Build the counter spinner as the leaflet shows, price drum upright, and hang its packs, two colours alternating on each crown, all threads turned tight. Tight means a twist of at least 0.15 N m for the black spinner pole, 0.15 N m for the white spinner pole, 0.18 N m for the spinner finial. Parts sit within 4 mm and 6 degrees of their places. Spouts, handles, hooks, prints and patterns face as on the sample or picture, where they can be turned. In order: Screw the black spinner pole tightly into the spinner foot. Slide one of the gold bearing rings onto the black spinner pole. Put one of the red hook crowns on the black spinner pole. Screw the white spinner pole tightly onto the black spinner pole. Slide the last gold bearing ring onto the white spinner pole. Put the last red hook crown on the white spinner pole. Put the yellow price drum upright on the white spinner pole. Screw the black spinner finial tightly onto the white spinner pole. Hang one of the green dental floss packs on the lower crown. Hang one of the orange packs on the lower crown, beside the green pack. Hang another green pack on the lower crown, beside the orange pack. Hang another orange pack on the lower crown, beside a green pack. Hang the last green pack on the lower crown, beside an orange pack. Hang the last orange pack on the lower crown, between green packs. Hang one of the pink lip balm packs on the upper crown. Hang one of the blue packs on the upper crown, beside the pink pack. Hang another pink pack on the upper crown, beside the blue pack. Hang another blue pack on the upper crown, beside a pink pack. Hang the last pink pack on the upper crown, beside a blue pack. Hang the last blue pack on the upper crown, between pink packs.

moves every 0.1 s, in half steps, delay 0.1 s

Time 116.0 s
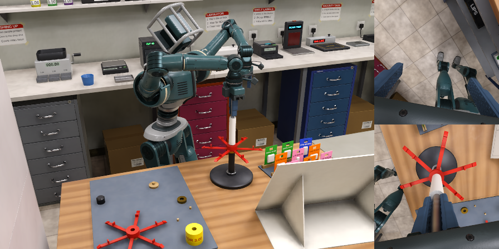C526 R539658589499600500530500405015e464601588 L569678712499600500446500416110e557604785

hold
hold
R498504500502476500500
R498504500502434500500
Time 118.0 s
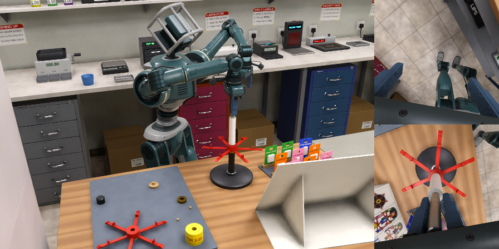C526 R539657589501600500470500595023e465616579 L569678713499600500446500416110e557604785

R500500500500388500500
R500500500502386500500
R500500500502386500500e505510497
R500500500500388500500
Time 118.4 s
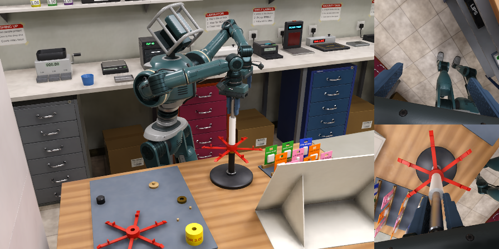C526 R539657589500600500409500542023e466619578 L569678713499600500446500416110e557604785

R500500500500388500500
R500500500500388500500
R500502500500388500500e502508498
R500500500500386500500
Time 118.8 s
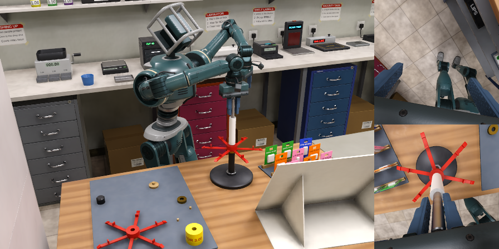C526 R539657589500600500408500461023e467622577 L569678713499600500446500416110e557604785

R500500502502386500500
R500500500502390500500
R500500500500416500500
R500500500500458500500
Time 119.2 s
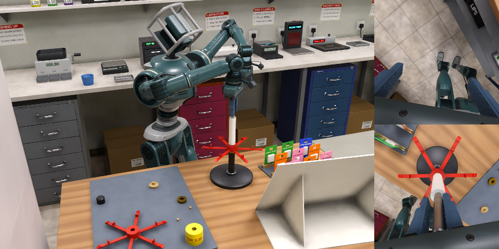C526 R539657589500600500466500406023e468624577 L569678713499600500446500416110e557604785

hold
R500500500
R500500500500502500478
hold
